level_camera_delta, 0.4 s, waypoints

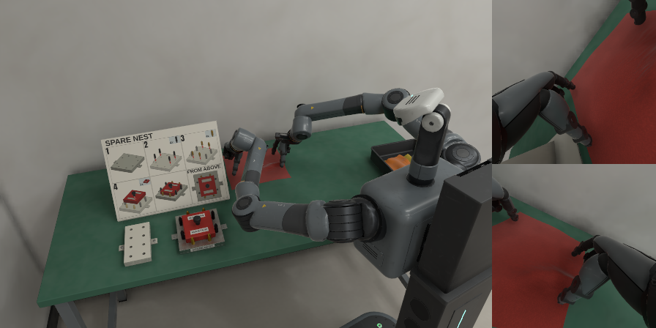R 89 928 1355, -24 97 -8, -19 3 98, 57, tips 17 -4 124, 28 95 125, 6 44 75, -13 40 67. L -110 927 1323, -27 96 1, 19 6 -98, 70, tips 17 12 122, 29 -104 124, 6 -44 75, -13 -40 67. Base. Camera 1778, -3 58 82, 100 6 0

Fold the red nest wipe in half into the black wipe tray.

R500501503501500500499t500501500i501500500m500500500r500500500 L498499510503500501501t500501500i500499500m500500500r500500500 B500500500
